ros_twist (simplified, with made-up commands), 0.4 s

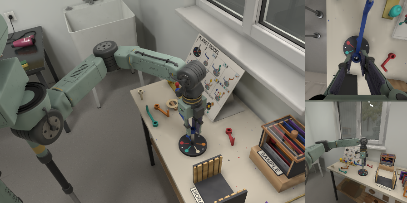R 707 14 100, 0 0 -100, 94 33 0, 23. Base. Camera 523 -578 801, 7 75 -66, 98 -19 -11

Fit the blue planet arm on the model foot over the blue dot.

twist: {linear: {x: 0.001, y: 0.000, z: -0.126}, angular: {x: 0.00, y: 0.00, z: 0.02}}
gripper: {position: 0.016}
cmd_vel: {linear: {x: 0.000, y: 0.000}, angular: {z: 0.000}}
